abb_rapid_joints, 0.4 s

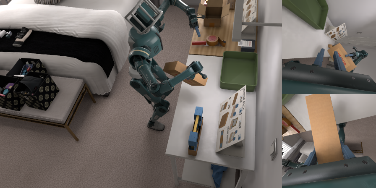R joints 87 56 -66 89 -56 110 52, 417 -251 1117, -33 44 -84, -18 -90 -40, 66. L joints 102 81 -95 128 -65 35 -128, 425 169 1117, 44 -76 -47, 1 -53 85, 30. Torso joints 407. Base. Camera 635 -1440 2491, -29 55 -78, 95 27 -17
T_ROB_R: MoveAbsJ [87.4,56.0,-66.3,89.2,-56.4,110.1,51.9], vmax, fine, tool0;
T_ROB_R: g_MoveTo 65.7;
T_ROB_L: MoveAbsJ [101.8,81.5,-95.3,128.4,-64.6,34.5,-127.9], vmax, fine, tool0;
T_ROB_L: g_MoveTo 30.3;
Set_torso [407.4];
Set_base [0.0,0.0,0.0];

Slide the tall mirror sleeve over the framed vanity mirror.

T_ROB_R: MoveAbsJ [110.5,65.1,-87.9,88.3,-61.5,115.3,65.1], vmax, fine, tool0;
T_ROB_R: g_MoveTo 56.9;
T_ROB_L: MoveAbsJ [108.0,79.0,-94.8,115.9,-49.8,43.1,-118.4], vmax, fine, tool0;
Set_base [0.0,-0.2,0.0];
